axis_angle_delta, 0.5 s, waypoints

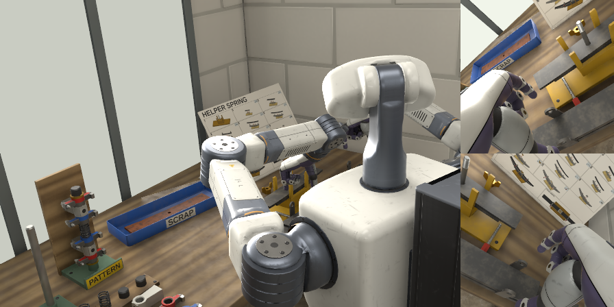R 615 -497 952, -1 0 -100, 96 29 -1, 50, tips 15 2 125, 15 92 125, 6 43 74, -10 40 66, -21 39 60. L 520 -182 943, 0 0 -100, -96 -29 0, 52, tips 15 -1 124, 15 -92 125, 6 -43 74, -10 -40 66, -21 -39 60. Base. Camera -501 608 1598, 80 -46 -38, -52 -85 -9

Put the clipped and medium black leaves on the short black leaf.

right position: 0.2 0.1 -0.9; rotation: 0.19 -0.82 0.55 0.8; gripper: 5.1; thumb: 0.0 -0.1 0.0; index: 0.0 0.0 0.1; middle: 0.0 0.0 0.0; ring: 0.0 0.0 0.0; little: 0.0 0.0 0.0
left position: -0.1 0.0 0.0; rotation: -0.63 -0.76 -0.17 0.2; gripper: 5.2; index: 0.0 0.0 0.0; middle: 0.0 0.0 0.0; ring: 0.0 0.0 0.0; little: 0.0 0.0 0.0
base: 0.0 0.0 0.0
